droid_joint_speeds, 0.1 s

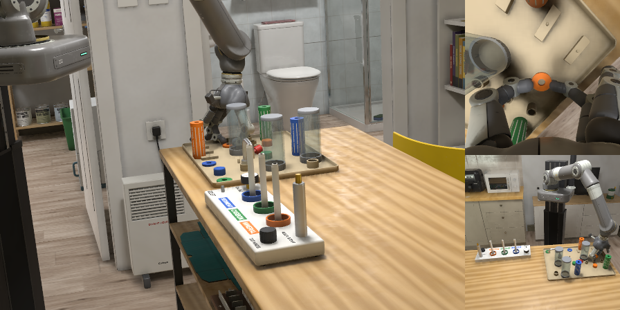R joints -49 68 7 78 -22 50 -104, 405 476 10, -9 -11 -99, -87 50 3, 28, tips 0 -28 158, 30 113 166, 0 23 160, -30 115 164. Torso joints 892. Base. Camera 951 -1618 534, -24 94 -25, 97 23 -7

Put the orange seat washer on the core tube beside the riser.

[0.01, -0.02, 0.00, 0.03, 0.00, -0.01, 0.00, 0.91, 0.000, 0.000, 0.000, 0.000, -0.014, 0.004, 0.000, 0.000, 0.000, 0.000, -0.024, 0.012, 0.000, 0.000, 0.000, 0.00]
